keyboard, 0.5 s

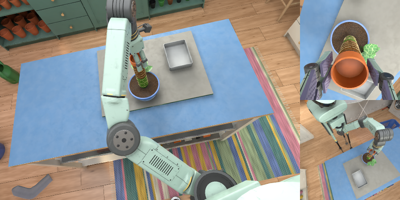R -116 605 429, 0 100 0, -61 0 80, 61. Base. Camera 899, -9 92 38, 99 10 0

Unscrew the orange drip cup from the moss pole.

> e64
